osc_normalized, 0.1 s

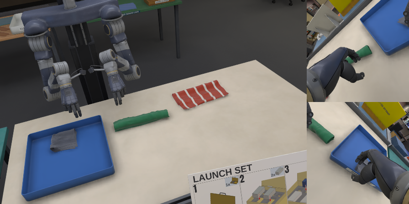R 427 -108 103, 0 0 -100, 100 5 0, 44, tips 15 18 125, 24 77 125, 6 77 126, -10 41 65, -21 39 59. L 418 107 104, 0 0 -100, -100 -5 0, 44, tips 15 -17 124, 24 -76 125, 6 -77 125, -10 -40 66, -21 -39 60. Base. Camera 1562 28 916, -77 19 -60, 31 95 -10

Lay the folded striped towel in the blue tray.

[0.000, 0.000, 0.000, 0.000, 0.000, 0.000, 0.08, 0.000, 0.000, 0.000, 0.000, 0.000, 0.000, 0.000, 0.000, 0.000, 0.000, 0.000, 0.000, 0.000, 0.000, 0.000, 0.000, 0.000, 0.000, 0.000, 0.000, 0.000, 0.08, 0.000, 0.000, 0.000, 0.000, 0.000, 0.000, 0.000, 0.000, 0.000, 0.000, 0.000, 0.000, 0.000, 0.000, 0.000, -0.010, 0.185, 0.000]
